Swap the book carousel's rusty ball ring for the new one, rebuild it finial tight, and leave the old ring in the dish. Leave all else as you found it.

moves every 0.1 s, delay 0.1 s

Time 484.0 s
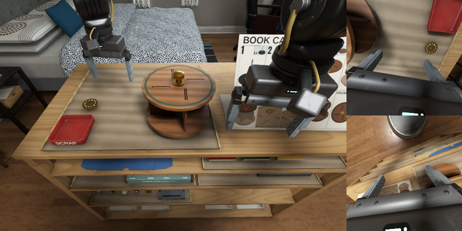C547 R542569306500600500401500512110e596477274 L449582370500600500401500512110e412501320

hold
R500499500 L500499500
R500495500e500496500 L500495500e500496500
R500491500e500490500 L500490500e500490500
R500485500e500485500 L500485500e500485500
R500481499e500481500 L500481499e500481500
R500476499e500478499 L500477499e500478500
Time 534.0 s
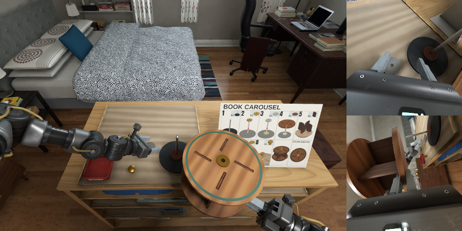C547 R547637298417499556499600501012e650597236 L476670365556564552568500427072e388584321

L545487474500512500500e524496514
L535496481500509500500
L521505490
L510507497
L503506500500501500500
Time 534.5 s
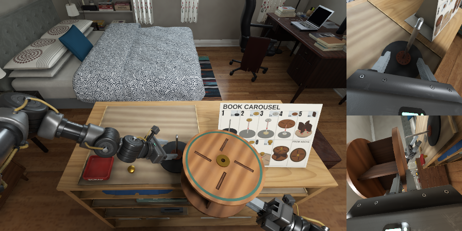C547 R547637298417499556499600501012e649597236 L496663354565565541553500415072e398583327

hold
hold
hold
hold
L502502501
L504506502
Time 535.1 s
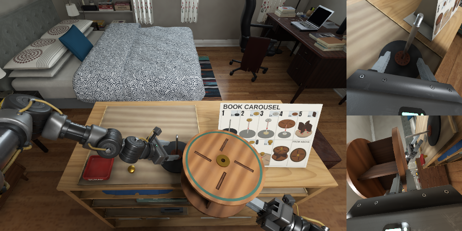C547 R547637298417499556499600501012e649597236 L498665353565565540552500415072e399584327

L508513504
L510517506
L512520506
L511520506
L507517504
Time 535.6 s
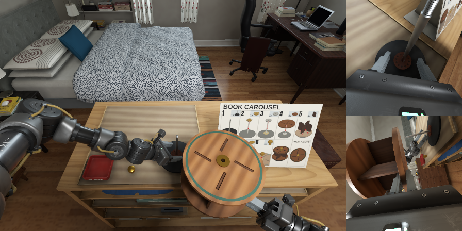C547 R547637298417499556499600501012e649597236 L502672356565565540552500415072e404588328

L504513502
L501508500
L500505500
hold
hold
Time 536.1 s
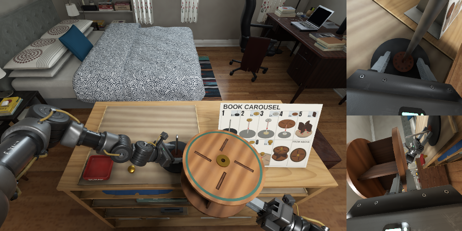C547 R547637298417499556499600501012e649597236 L504677357565565540552500415072e408593327

hold
L500500499500500500460
L500500499500500499460
L499500499500500499460
L499499500500500500500
L499499500500500500460
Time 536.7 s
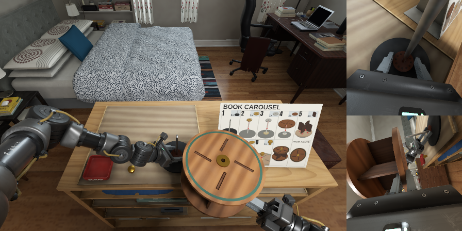C547 R547637298417499556499600501012e649597236 L504678357566564540552500415056e408593327

L500499500500500500490
L500498499500500500490
L500494499500500500490
L500492499
hold
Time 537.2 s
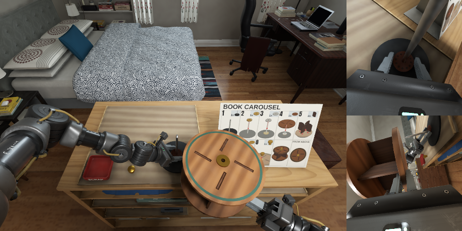C547 R547637298417499556499600501012e649597236 L504676357565564540552500415055e408593327

hold
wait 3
L500492500
L500483500
L500467500e493474508
L499455499
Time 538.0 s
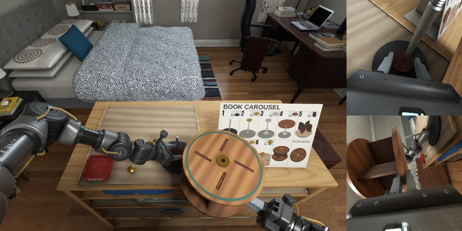C547 R547637298417499556499600501012e649597236 L504673357566564540552500415055e406590328

L500445499
L500442499
L500440500
L500442500e495456506
L499447500e495458504
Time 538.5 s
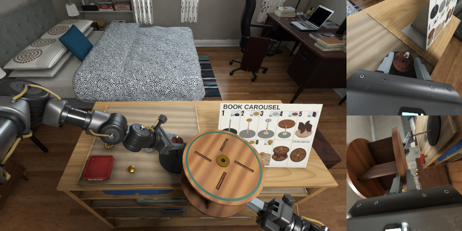C547 R547637298417499556499600501012e649597236 L504652357565564540552500415055e401573331

L495454499e493462501
L484468496e483472495
L469482494e471483487
L454497492500501500500e455496478
L443509492500503500500
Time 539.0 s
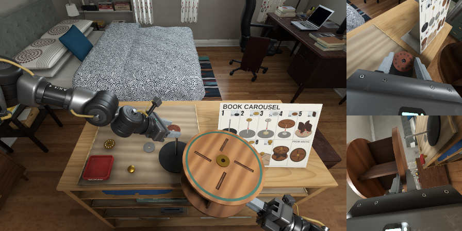C547 R547637298417499556499600501012e649597236 L500631356565565540552500415055e394557330

L437518493500507500500
L438521494500510500500
L439523496500511500500
L440523496500512500500e464505465
L440524496500512500500e468507465
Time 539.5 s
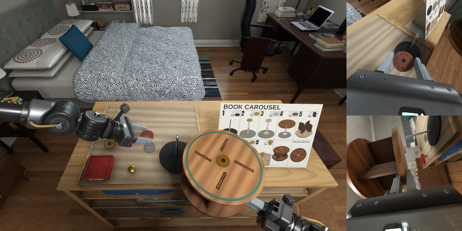C547 R548637298417499556499600501012e650597236 L471638353569565532542500409055e371561313

L438524496500512500500
L438525496500512500500
L438524496500512500500
L439524497500512500500
L440524496500512500500e494507491
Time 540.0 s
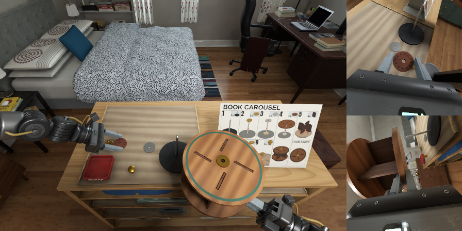C547 R547637298417499556499600501012e649597236 L442649351574564518523500403055e359564299

L441524496500512500500e498508496
L445521496500511500500e501508501
L457516497499509500500
L471511498500506500500
L486506499
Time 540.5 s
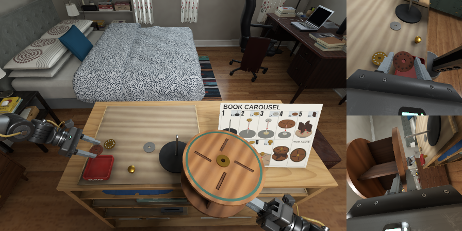C547 R547637298417499556499600501012e649597236 L417659349577564505507500400055e357567297

L495503499500501501500
hold
R500498499
hold
hold
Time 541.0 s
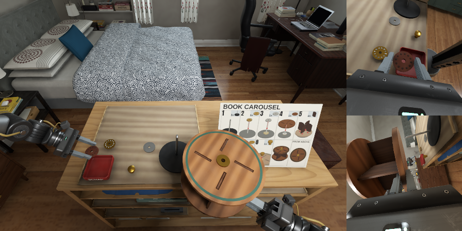C547 R547637298417499556499600501012e649597236 L411661349576565502502500400055e358567298

hold
L503502496
L505505491
L509511482
L512517477
L512522478
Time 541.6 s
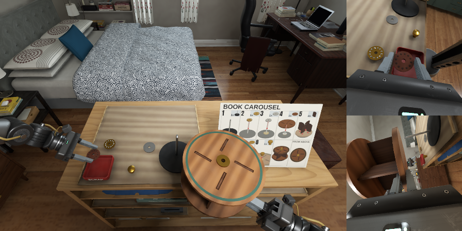C547 R547637298417499556499600501012e649597236 L414664345576565502502500400055e358568297

L509525483
L505526490
L502525496
L500521499
L500516499
